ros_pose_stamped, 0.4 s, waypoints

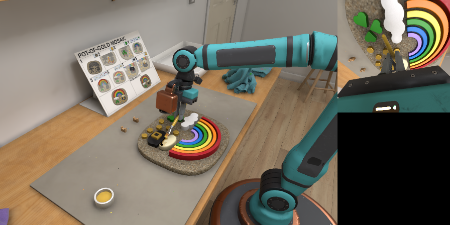R 428 238 99, -5 16 -99, -96 -27 0, 10. Camera -124 783 645, 61 -55 -57, -65 -76 2
pose: {position: {x: 0.4276, y: 0.2383, z: 0.0985}, orientation: {x: -0.794, y: 0.603, z: 0.065, w: 0.049}}
gripper: {position: 0.0101}

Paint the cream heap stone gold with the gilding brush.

pose: {position: {x: 0.4285, y: 0.2340, z: 0.0976}, orientation: {x: -0.794, y: 0.602, z: 0.063, w: 0.046}}
gripper: {position: 0.0064}
